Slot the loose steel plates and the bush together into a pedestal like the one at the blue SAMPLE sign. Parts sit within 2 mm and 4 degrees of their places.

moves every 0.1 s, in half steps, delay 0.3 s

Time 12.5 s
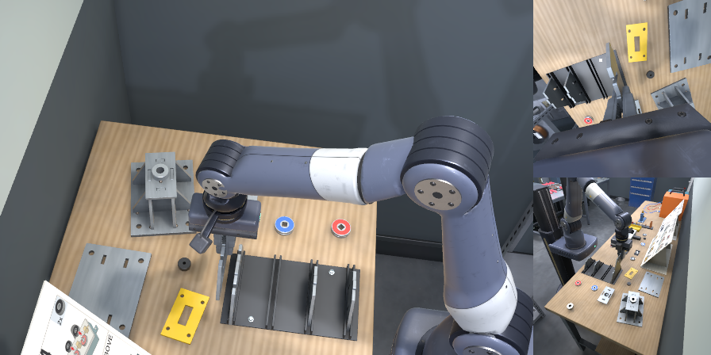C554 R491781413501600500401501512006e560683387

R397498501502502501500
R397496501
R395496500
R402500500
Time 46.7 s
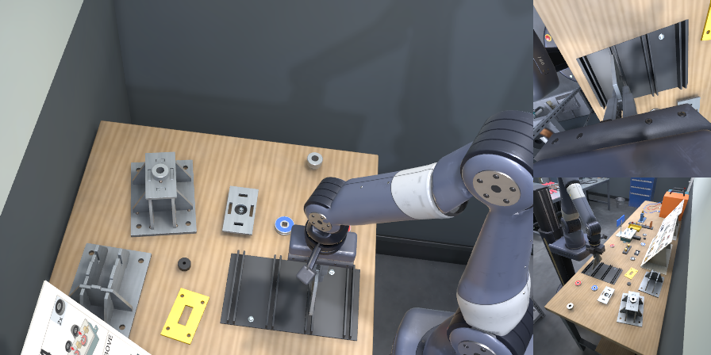C554 R538797411500600500401500512006e584674383

R449458507500476500500
R441474507499468502500
R433488508497464500500
R424496509500462500500
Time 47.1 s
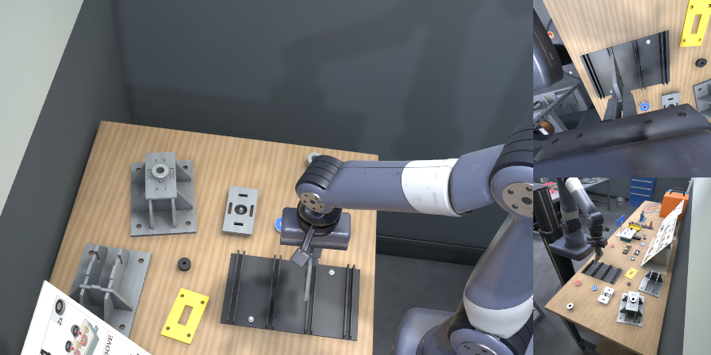C554 R531784412500600501400500501006e587673379

R420500508500462500500
R423498507499464502500
R418498509500464503500
R421498509502464501500
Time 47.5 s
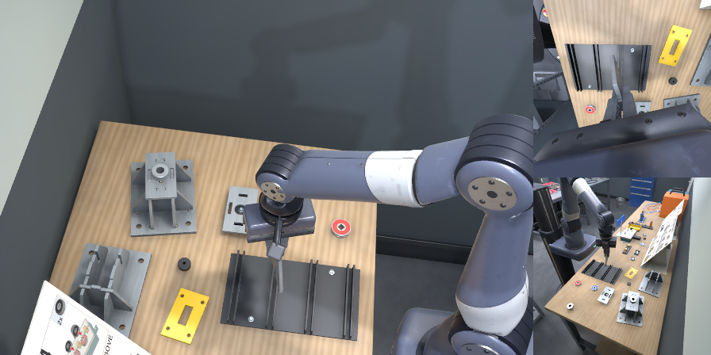C554 R515783413501600500404501473006e576676384

R423498507500464500500
R421498509499462502500
R421498509499462502500
R421498509502464501500
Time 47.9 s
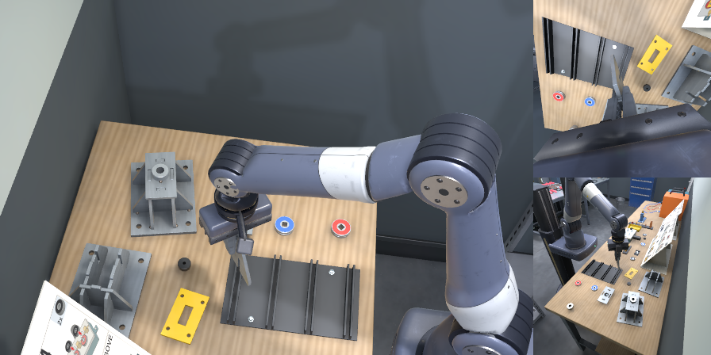C554 R497783415501600500415501448006e563681387

R423498507502464501500
R423498507499464502500
R424498509499464502500
R423498510500464500500
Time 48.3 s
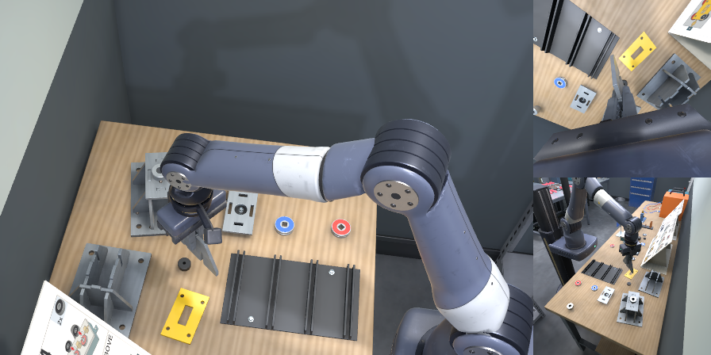C554 R479783417501600500433501425006e550689390

R421498509502464501500
R423498507500464503500
R428500507499462502500
R437504506499464502500
